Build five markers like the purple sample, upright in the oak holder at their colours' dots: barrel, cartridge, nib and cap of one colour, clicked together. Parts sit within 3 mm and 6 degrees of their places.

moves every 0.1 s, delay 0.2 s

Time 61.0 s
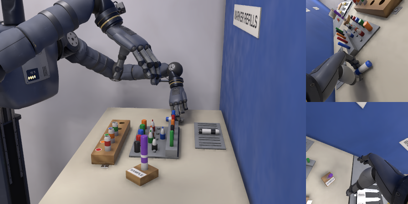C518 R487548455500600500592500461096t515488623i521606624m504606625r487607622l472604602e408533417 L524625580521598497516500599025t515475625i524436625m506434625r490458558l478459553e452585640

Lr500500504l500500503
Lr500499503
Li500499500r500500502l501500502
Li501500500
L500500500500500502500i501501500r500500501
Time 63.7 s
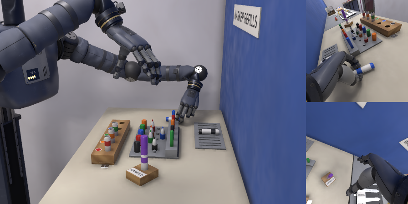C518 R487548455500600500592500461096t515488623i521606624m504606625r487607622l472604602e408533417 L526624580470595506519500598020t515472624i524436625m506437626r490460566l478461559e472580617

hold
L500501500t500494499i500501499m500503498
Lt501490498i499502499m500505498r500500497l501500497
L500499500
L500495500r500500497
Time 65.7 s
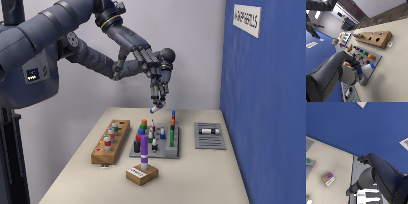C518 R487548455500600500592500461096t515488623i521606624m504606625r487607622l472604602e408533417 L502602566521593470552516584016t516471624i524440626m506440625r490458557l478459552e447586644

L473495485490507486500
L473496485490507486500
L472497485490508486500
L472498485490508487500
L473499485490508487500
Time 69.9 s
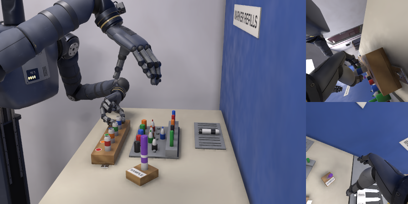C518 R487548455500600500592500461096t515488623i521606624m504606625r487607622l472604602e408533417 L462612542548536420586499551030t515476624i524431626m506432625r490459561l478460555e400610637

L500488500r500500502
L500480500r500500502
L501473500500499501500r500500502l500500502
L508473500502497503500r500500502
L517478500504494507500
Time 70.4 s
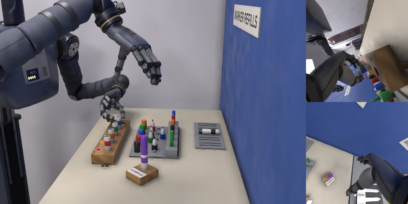C518 R487548455500600500592500461096t515488623i521606624m504606625r487607622l472604602e408533417 L462605542548536420586499551029t515475624i524431626m506431625r490459564l478460558e404609638

L530484500506491510500r500501501l501501501
L540489499507489512500
L544493499507489513500
L545495500508489513500
L545497500508489513500
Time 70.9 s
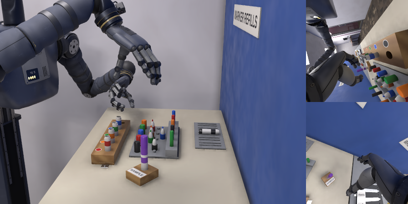C518 R487548455500600500592500461096t515488623i521606624m504606625r487607622l472604602e408533417 L477596542551552432577507563029t515475624i524431626m506431625r490460566l479461560e426604639

L545498500508488513500
L545500499508488513500e538489484
L546501499508488512500e536490481
L546502499508489512500
L545504499508489513500
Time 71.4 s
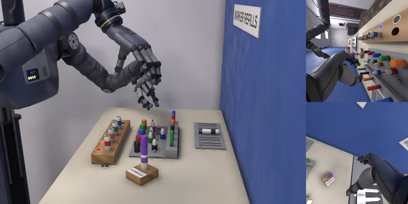C518 R487548455500600500592500461096t515488623i521606624m504606625r487607622l472604602e408533417 L501597543548574452559513580029t515475624i524431626m506431625r490460566l479461560e449597632

L545505499508488513500
L545506500508488512500
L545508499508489512500
L545510499508489512500
L544512499508488512500
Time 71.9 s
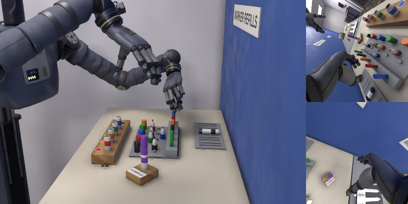C518 R487548455500600500592500461096t515488623i521606624m504606625r487607622l472604602e408533417 L526600543536590474538511592029t515475624i524431626m506431625r490460566l479461560e466589618

L543514499508488512500
L539517499507490511500
L533519499507491510500
L524520499506493507500
L516519500504495505500
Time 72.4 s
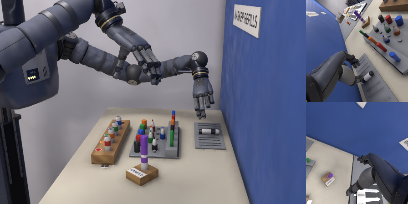C518 R487548455500600500592500461096t515488623i521606624m504606625r487607622l472604602e408533417 L548608544517598493517504599029t515475624i524431626m506431625r490460566l479461560e479577599

L508515500502497502500
L503510500
L500506500
hold
hold
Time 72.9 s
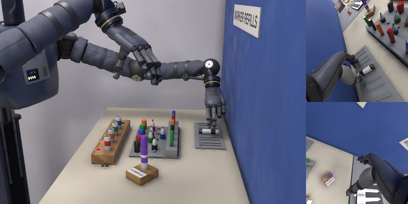C518 R487548455500600500592500461096t515488623i521606624m504606625r487607622l472604602e408533417 L554616544510599499510500600029t515475624i524431626m506431625r490460566l479461560e481574593

hold
L500504500
L500509500
L501514500
L501515500t500496500i500505500m500504500
L500512500t500495500i500506500
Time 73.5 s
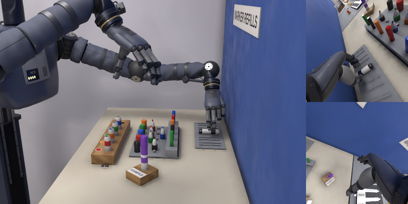C518 R487548455500600500592500461096t515488623i521606624m504606625r487607622l472604602e408533417 L554619544510599499510500600029t515475624i524431626m506431625r490460566l479461560e481575592

L500507500i500506500m500504500
L500503500t500496500i500506500m500505500
Lt500496500i500506500
Lt500501500i500501499m500505500
L500501500t500497499i499503499m500501500
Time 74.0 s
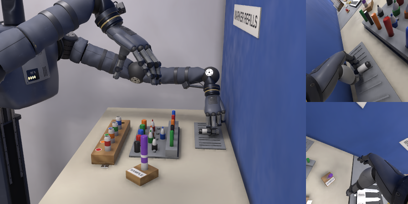C518 R487548455500600500592500461096t515488623i521606624m504606625r487607622l472604602e408533417 L554623544511599499510500600018t515470625i524438626m506437625r490460566l479461560e481575591

Lt500491498i499504499m500502499r500500497l500500498
Li499504499m500501499l501500497
L500499500t501491498i499505499m500503499r500500497
L500495500r500500497l501499497
L499490501r500500497
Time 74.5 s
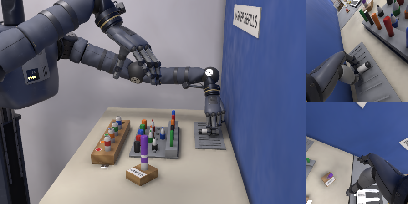C518 R486548455500600500592500461096t515488623i521606624m504606625r487607622l472604602e408533417 L554623544511599499510500600016t515470625i524439626m507438625r490460563l479461557e481575591

L496483504r500500497l500500498
L490479509499498500500r500499497l500500498
L480480519499496500500
L471484528500496500500
L465489532500496500500m499504498r500499499l500499499
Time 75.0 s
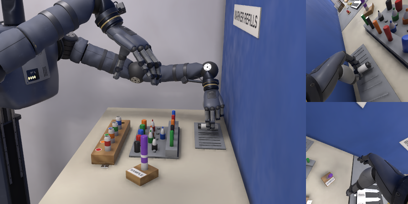C518 R487548455500600500592500461096t515488623i521606624m504606625r487607622l472604602e408533417 L551616546511599499508500600016t515470624i524439626m507438626r490460559l479460554e478579600

L463493533500495500500
L463497534500495500500
L463500534500495500500
L463504534500495500500
L464507533500496500500
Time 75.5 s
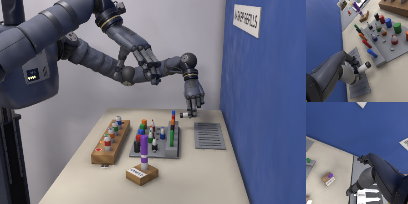C518 R487548455500600500592500461096t515488623i521606624m504606625r487607622l472604602e408533417 L532611564512599500499500600016t515470625i524439626m506438625r490459558l478459553e463587627

L468510529500496500500
L474512525500496500500
L481514518e475495523
L487515512500498501500
L493513507
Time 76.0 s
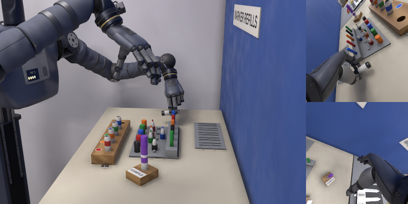C518 R486548455500600500592500461096t515488623i521606624m504606625r487607622l472604602e408533417 L516616580513599501491500600016t515470625i524439626m506438625r490458558l478459553e445586645

L497509503
L499508500
L500510500
L500510500
L500507500t500494499i500504499m500502500
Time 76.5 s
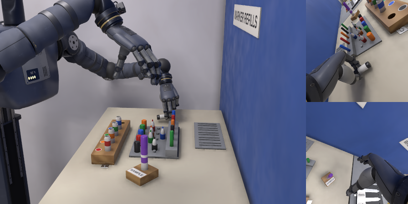C518 R487548455500600500592500461096t515488623i521606624m504606625r487607622l472604602e408533417 L513622582512599501490500599016t515470625i524439626m506438625r490458558l478459553e442587647

L500504500t500498500i500501500m500501500
Lt500501500i500499500m500499500
Lt500502500i500498500m500498500
Lt500503500i500496500m500497500
L500500500t500504500i500495500m500496500
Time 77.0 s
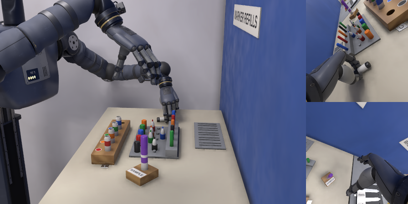C518 R486548455500600500592500461096t515488623i521606624m504606625r487607622l472604602e408533417 L513625582512599501490500599019t515471625i524438626m506437625r490458558l478459553e441587647

Li500491500m500495500r500501504l500500502
Li500492499
Ll500501505
Li500500499r500500502
Li500502500r500500502l501501504
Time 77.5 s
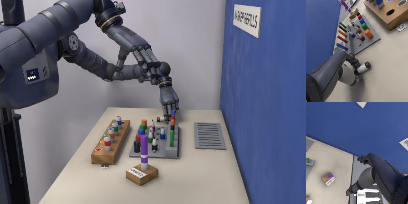C518 R487548455500600500592500461096t515488623i521606624m504606625r487607622l472604602e408533417 L513625582512599501490500599030t515475625i524429625m506431626r490460561l478460555e441587647

Lr500500502
Lr500500502
L501499500499500502500r500500502
L502499500499500505500i500501500r500500502
L504499500499500510500
